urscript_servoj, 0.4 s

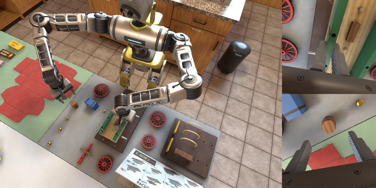R joints 109 57 -124 102 -83 71 -27, 439 -301 119, 0 0 -100, 92 -38 0, 70. L joints 104 23 -111 93 -77 74 59, 458 76 147, 0 0 -100, -11 -99 0, 11. Torso joints 384. Base. Camera 697 235 953, -45 -14 -88, -34 94 2
servoj([1.9109, 1.0029, -2.1556, 1.7815, -1.4480, 1.2472, -0.4738]) # right
rq_move(94) # right
servoj([1.8131, 0.4013, -1.9379, 1.6169, -1.3519, 1.2980, 1.0291]) # left
rq_move(229) # left
set_torso([0.384])
set_base([0.000, 0.000, 0.0000])

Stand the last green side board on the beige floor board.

servoj([1.8011, 0.4001, -1.9444, 1.6131, -1.3621, 1.2873, 1.0285]) # left
rq_move(254) # left
